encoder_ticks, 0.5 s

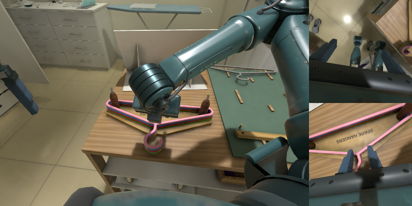R joints 112 37 -109 135 -103 95 132, 374 -173 106, 40 -31 -86, -59 -81 2, 34. L joints 122 44 -96 111 118 -97 67, 380 165 238, 0 0 -100, 0 -100 0, 110. Torso joints 259. Base. Head -24 43. Camera 105 -34 432, 67 -30 -68, -41 -91 0
3322,2466,809,3588,871,3129,3553,34,3442,2553,957,3313,3387,940,2815,110,259,0,0,2048,1774,2538

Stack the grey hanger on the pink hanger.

3414,2748,792,3565,876,3111,3240,34,3441,2553,956,3313,3386,941,2815,110,259,0,0,2048,1776,2538
